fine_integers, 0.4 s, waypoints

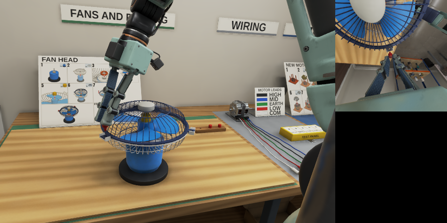R 376 330 222, -29 33 -90, -75 -66 0, 12. Base. Camera -163 246 447, 93 -11 -36, -9 -99 7
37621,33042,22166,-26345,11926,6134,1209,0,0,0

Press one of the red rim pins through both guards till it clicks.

37629,33045,21363,-26345,11934,6137,0,1,17,0
